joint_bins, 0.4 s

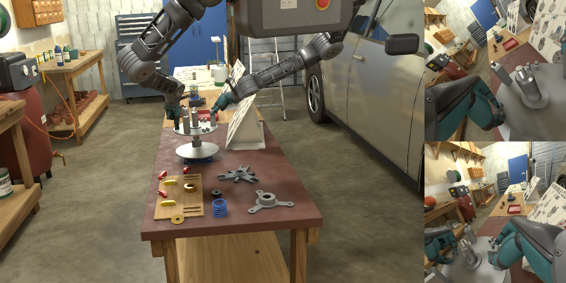R joints 44 12 -98 79 -16 -43 145, 474 148 218, 13 69 -71, 98 -19 0, 7, tips 15 32 124, 15 63 125, 6 45 63, -10 43 56. L joints 15 49 -49 90 15 -41 52, 504 314 168, 0 2 -100, -100 -1 0, 12, tips 16 -27 124, 17 -63 126, 7 -45 63, -10 -43 55. Torso joints 659. Base. Camera -1190 549 704, 91 -21 -34, -25 -97 -6

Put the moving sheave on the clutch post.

120 122 130 111 116 137 135 0 128 128 128 128 128 128 128 128 128 128 128 128 127 120 126 113 122 138 129 0 128 128 128 128 128 128 128 128 128 128 128 128 128 128 128 128
